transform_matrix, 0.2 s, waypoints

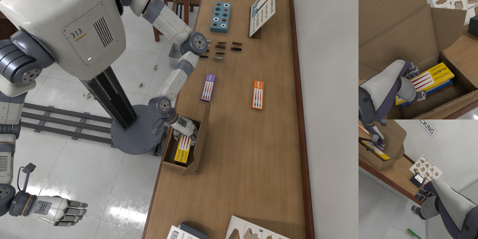R 390 -456 973, 30 16 -94, 84 43 34, 21, tips 15 29 124, 21 64 126, 4 64 126, -13 65 122, -27 67 109. L 522 -13 881, 13 -17 -98, -92 -38 -6, 50, tips 15 -17 124, 21 -81 125, 4 -82 125, -12 -81 121, -27 -78 109. Base. Camera 682 -225 1676, -28 32 -90, 79 61 -3
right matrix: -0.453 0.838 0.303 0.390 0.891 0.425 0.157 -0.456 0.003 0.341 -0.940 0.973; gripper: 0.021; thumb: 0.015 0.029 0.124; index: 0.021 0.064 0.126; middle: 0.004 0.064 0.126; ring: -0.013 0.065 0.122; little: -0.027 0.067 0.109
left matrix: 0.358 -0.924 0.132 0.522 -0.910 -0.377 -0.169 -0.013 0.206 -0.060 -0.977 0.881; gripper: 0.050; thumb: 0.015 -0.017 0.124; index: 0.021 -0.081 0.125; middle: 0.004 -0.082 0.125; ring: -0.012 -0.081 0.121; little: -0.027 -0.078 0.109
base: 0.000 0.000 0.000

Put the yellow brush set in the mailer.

right matrix: -0.453 0.838 0.303 0.390 0.891 0.425 0.157 -0.456 0.003 0.341 -0.940 0.974; middle: 0.004 0.065 0.126; ring: -0.012 0.064 0.122
left matrix: 0.358 -0.924 0.134 0.523 -0.910 -0.378 -0.170 -0.013 0.208 -0.061 -0.976 0.859; gripper: 0.035; thumb: 0.016 -0.027 0.123; index: 0.020 -0.075 0.125; middle: 0.004 -0.079 0.125; ring: -0.012 -0.079 0.121; little: -0.027 -0.078 0.110
